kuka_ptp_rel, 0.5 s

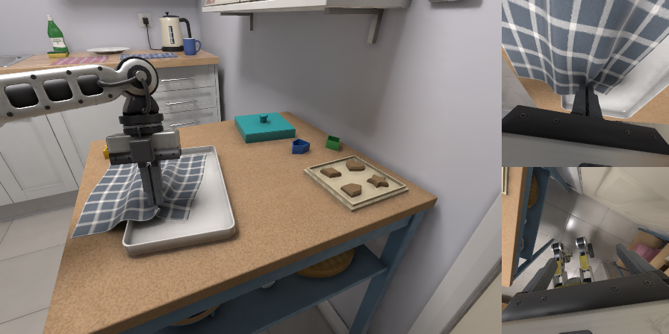R joints 152 44 -118 103 -46 100 -128, 349 -202 232, 0 0 -100, 0 -100 0, 110. L joints 124 75 -120 102 -66 99 -115, 356 366 40, -22 -19 -96, 63 -77 0, 2. Torso joints 230. Base. Head 28 31. Camera 119 42 326, 76 40 -52, 47 -88 0

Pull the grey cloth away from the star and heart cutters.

L: PTP_REL {A1 -0.67, A2 3.15, A3 0.11, A4 7.42, A5 -1.18, A6 -1.97, A7 4.38}
L: GRIP(5.0)
